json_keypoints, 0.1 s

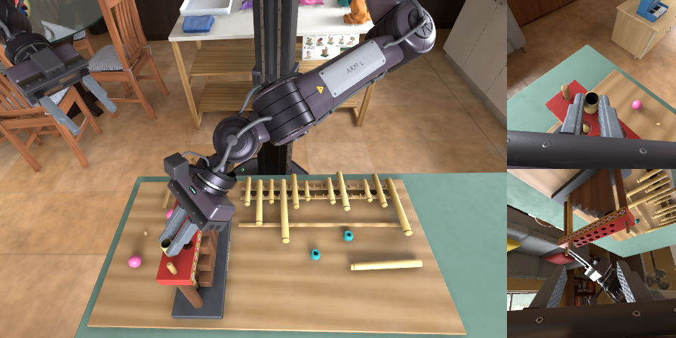R 582 -120 370, 20 74 -64, -97 26 0, 64. L 704 87 248, 67 -37 -65, -49 -87 -1, 18. Base. Camera 831 310 662, -59 -28 -76, -37 93 -5
{"right": {"points": [558.4, -209.3, 446.6, 622.6, -131.1, 369.7, 541.7, -109.6, 369.6]}, "left": {"points": [624.0, 132.1, 325.4, 694.6, 70.9, 247.8, 713.3, 103.6, 248.0]}, "base": [0.0, 0.0, 0.000]}

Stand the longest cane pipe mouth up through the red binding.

{"right": {"points": [558.7, -209.2, 446.6, 622.9, -131.1, 369.6, 542.0, -109.6, 369.5]}, "left": {"points": [624.5, 132.5, 324.6, 691.3, 64.7, 246.8, 717.3, 110.5, 247.2]}, "base": [-0.1, -0.1, 0.000]}
